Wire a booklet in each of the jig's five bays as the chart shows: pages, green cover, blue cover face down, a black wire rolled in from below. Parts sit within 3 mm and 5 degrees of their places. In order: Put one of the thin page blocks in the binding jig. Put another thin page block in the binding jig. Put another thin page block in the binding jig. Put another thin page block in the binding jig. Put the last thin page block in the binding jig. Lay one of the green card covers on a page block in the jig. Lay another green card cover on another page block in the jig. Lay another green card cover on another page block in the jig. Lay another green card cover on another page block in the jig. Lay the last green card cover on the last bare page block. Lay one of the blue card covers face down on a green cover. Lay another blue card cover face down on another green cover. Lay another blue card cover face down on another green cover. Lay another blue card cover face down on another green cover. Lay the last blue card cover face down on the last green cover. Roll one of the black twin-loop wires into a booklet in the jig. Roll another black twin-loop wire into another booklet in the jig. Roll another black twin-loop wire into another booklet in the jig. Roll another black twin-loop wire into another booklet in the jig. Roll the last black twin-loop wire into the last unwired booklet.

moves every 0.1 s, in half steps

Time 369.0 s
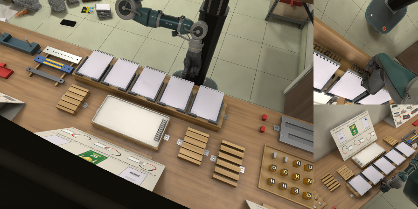C560 R529690388469539413522592533002t517534606i518558608m507543569r490541561l479540555e469641450

R500500491
R500498496
hold
hold
hold
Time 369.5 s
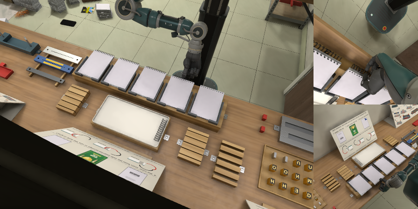C560 R529690387469539413522592534002t517534606i518558608m507543569r490541561l479540555e468641449

Rt501502500m500501499l500500499
R502496501
R502492501
R502488501
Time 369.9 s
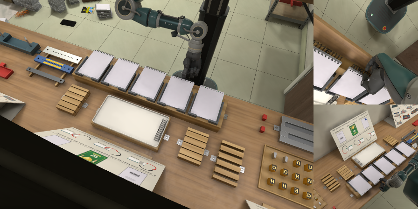C560 R529689387469539413522592534002t518534607i518558608m507544568r490541561l478540555e468641449

R502488501492500503500
R504492502484500506500
R504498502473500509500
R504502502467500513500
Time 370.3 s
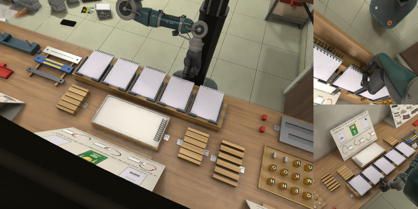C560 R529687387467528410518596523002t517534607i518558607m507544568r490541561l478540555e469642451

R504504502462500515500
R502506501459500516500
R502506501459500516500
R502506501462500515500e515514505
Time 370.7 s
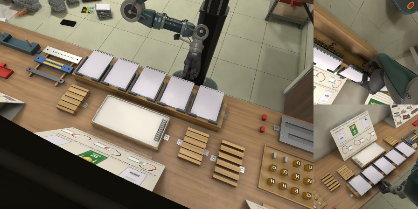C560 R528687387466493406505599491002t518534607i518557607m507544568r490541561l478540555e472646454

R502504501470498512500
R504502500478498509500
R504500502487500505500
hold
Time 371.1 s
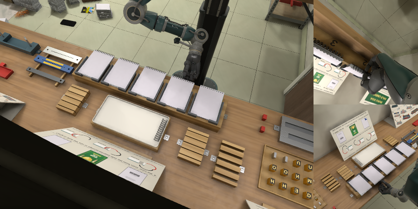C560 R529687387467478408500597477002t517534607i518557607m507544568r490541561l478540555e475648454

R502500501
hold
Rt501502499i500498500
R502498501501500503500t500501500i500499500
R502496501503498504500t500499500i500501500
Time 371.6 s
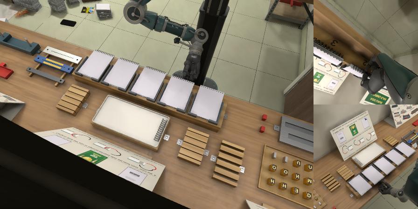C560 R529687387467478408499597477002t517534607i518557608m507544568r490541561l478540555e475648454

R502494501502496505500t500498500i500502500
R499494502503494508500t500497500i500503500
R499494502505488507500t500497500i500503500
R499494497506478505500t500494501i499507500m500500501r500500501l500500501
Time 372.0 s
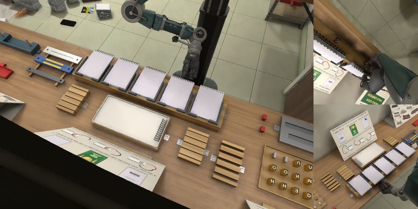C560 R529686387476480405496598480007t517530607i518561608m507544568r490541561l478540555e473646454

R496496494505468504500t500496500i499507500m500500503r500500502l500500502
R493500492504464502500i499507499m500499505l500500503
R495500493503468499500t500500499i499503500r500500502l500500502
R498500495503476499500i500499500m500500503r500500502l500500502
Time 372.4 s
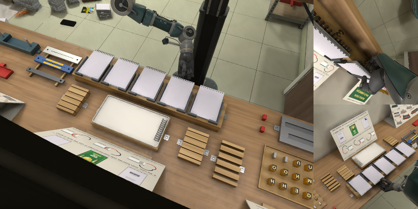C560 R528686385499482402500598482014t517527607i517568607m507543573r490541563l478540557e463637455

R502500496506486501500
R504502497511494501500r500500502
R503504499517500501500r500499501
R503504499524506500500r500499501l501499501
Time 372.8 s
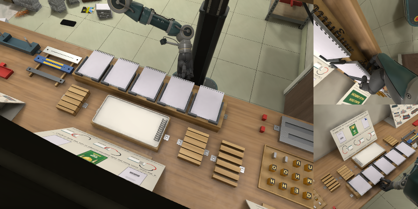C560 R528687385502492400500600492013t517527606i517566608m507544574r490541565l478540558e460634454

R510506498529514500500r500499501e513502468
R521506499529524500500m500500501
R529504494522540500500
R537502491514554498500
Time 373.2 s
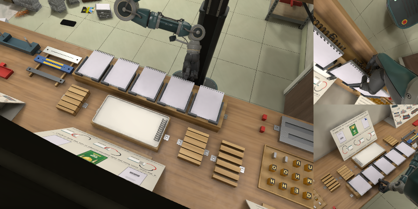C560 R532689384479511403502599511013t517528606i517566608m507544574r490540566l479539559e467639446

R541500489504560500500
R536496486497558501500
R524494487491542505500
R511494485482524509500
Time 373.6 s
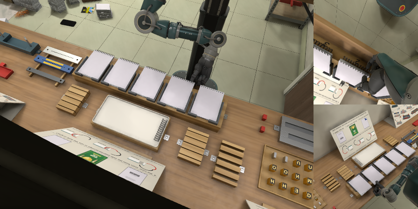C560 R536688381448509415504600508013t517528606i517566608m507544574r490540566l479539559e488651441

R504494491479512512500
R502492496481504513500
R501492498487500509500
R502494496491498505500
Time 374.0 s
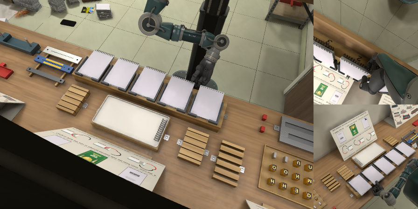C560 R536686380443493418496600494013t517528606i517566608m507544574r490540566l479539559e492652439

R502498496
R500500496
R500500496503500499500
R501500498506500496500
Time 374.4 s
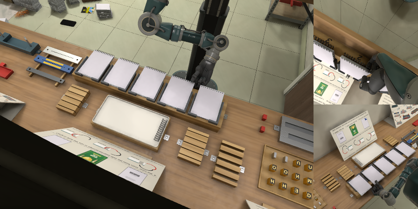C560 R536686379444493418496600494013t517528606i517566608m507544574r490540566l479539559e492652439

R503504499512500493500
R502508501519500489500
R502508505521500488500e489494499
R505506513522500486500
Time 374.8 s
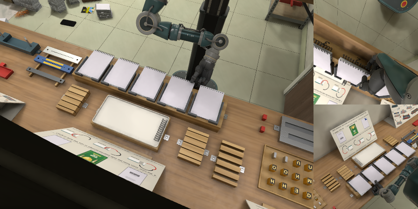C560 R536688379444509418504600508013t517528606i517566608m507544574r490540566l479539559e490651439

R509502522524500483500
R510498529528500483500
R503488526539496479500
R491480518549492472500
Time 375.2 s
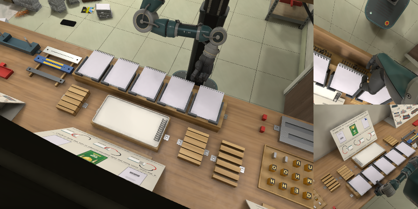C560 R537688385449538423519592533013t517528606i517566608m507544574r490540566l479539559e487650441

R480472508555488469500
R473470500557484469500
R469476494556484471500
R468486489552484474500e462460477
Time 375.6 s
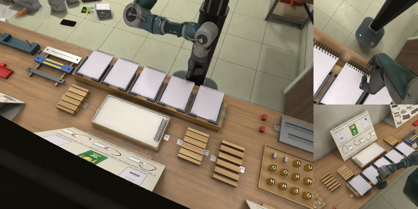C560 R532684386471576442532565569013t517528606i517566608m507544574r490540566l479539559e478645440

R468494487546486478500e464456469
R475500488539490483500e473458469
R486504491525494490500e485470475
R497506496511498496500e492482485
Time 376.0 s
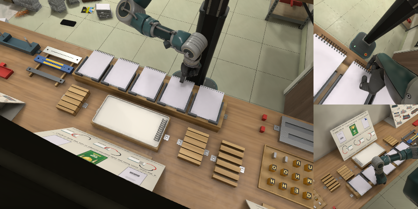C560 R527684384483590460533543584013t517528606i517566608m507544574r490540566l479539559e473636434

hold
R502502501
R502500501500500500500
hold
hold
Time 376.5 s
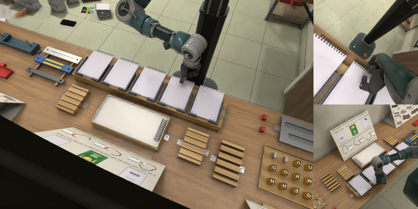C560 R527685384484591461533542584013t517528606i517566608m507544574r490540566l479539559e472636433

R502494501500502500500
R502484501499506497500
R501460498501512494500e485482495
R497438492503520490500t500498500i500502500e474464485
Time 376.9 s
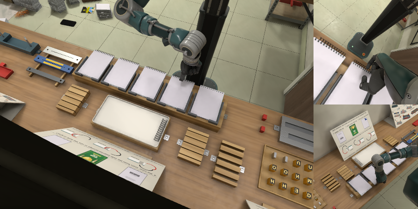C560 R527679384484591462540541582013t517528606i517566608m507544574r490540566l479539559e471634433

R489428472503536484500e474464490
R481434456507552477500
R476452440508562473500
R474470430508566473500
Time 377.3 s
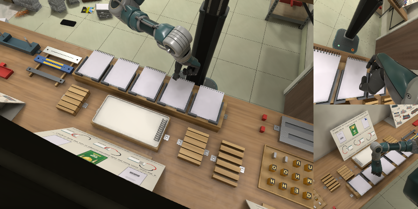C560 R523667375487595471570529565015t517526606i517568608m507544574r490540566l479539559e467629432

R471488422509568476500
R467500416510568478500
R464512409509568480500
R462520404510570483500
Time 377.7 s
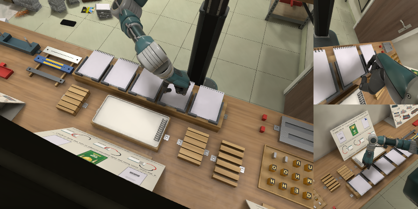C560 R515667355494599486598508516015t517526606i517568608m507544574r490540566l479539559e469629430

R461532401511570485500
R460542399511566490500
R463554402510556494500
R467560411507546495500
